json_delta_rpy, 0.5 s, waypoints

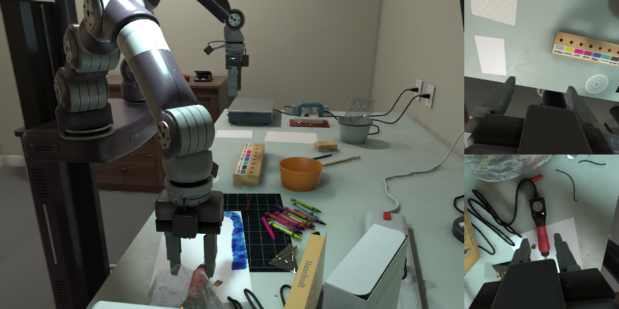R 407 -544 75, 0 0 -100, -100 -4 0, 45. L 377 229 218, 0 0 -100, 0 -100 0, 94. Base. Camera 539 -1031 442, -13 93 -34, 99 13 -1

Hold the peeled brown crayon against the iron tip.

{"right": {"position": {"x": 8.1, "y": 42.9, "z": -0.6}, "rotation": {"roll": -0.1, "pitch": 0.1, "yaw": 25.8}, "grip": 0.51}, "left": {"position": {"x": -0.1, "y": 0.4, "z": -0.1}}, "base": {"forward": -0.1, "left": 0.0, "turn_left": 0.0}}
